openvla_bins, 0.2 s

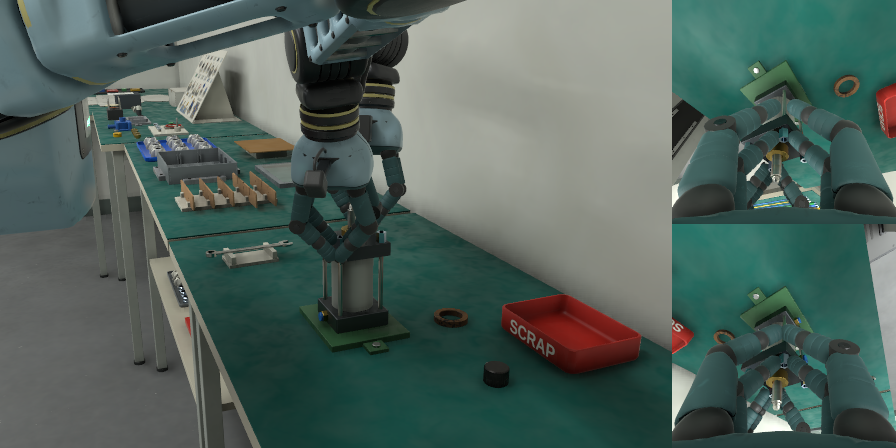R 1 22 729, 5 87 49, -98 -4 18, 0, tips 18 -8 128, 19 4 128, -19 10 130, -19 -10 130. L 38 -10 830, -4 100 8, 98 5 -18, 5, tips 18 10 131, 19 -10 131, -19 -12 131, -19 12 132. Base. Camera 359, -1 -96 -29

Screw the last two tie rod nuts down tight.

123 127 131 130 212 153 11 128 123 130 128 135 132 128 135 131 128 121 131 133 129 124 128 213 153 10 128 128 128 128 128 128 128 129 128 128 127 128 128 128 128
